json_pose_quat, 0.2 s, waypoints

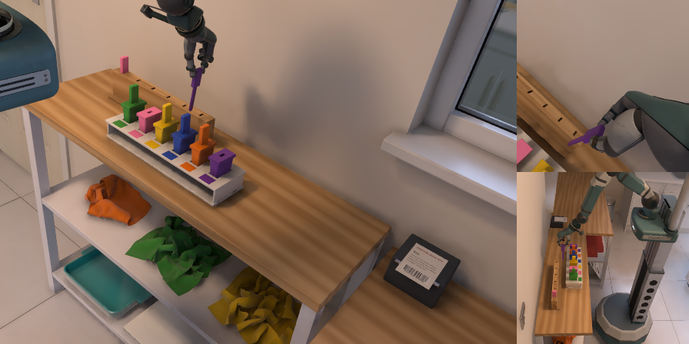R 598 91 232, 2 4 -100, 100 9 2, 9, tips 15 30 124, 15 63 125, 6 45 64. Camera -194 -680 737, 67 46 -58, 64 -75 15
{"arm": {"position": [0.598, 0.091, 0.232], "rotation": [0.005, -0.673, -0.739, -0.021], "gripper": 0.009, "thumb": [0.015, 0.030, 0.124], "index": [0.015, 0.063, 0.125], "middle": [0.006, 0.045, 0.064]}}

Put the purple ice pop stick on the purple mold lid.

{"arm": {"position": [0.589, 0.036, 0.232], "rotation": [-0.018, -0.673, -0.739, 0.009], "gripper": 0.000, "thumb": [0.016, 0.046, 0.118], "index": [0.018, 0.047, 0.120]}}
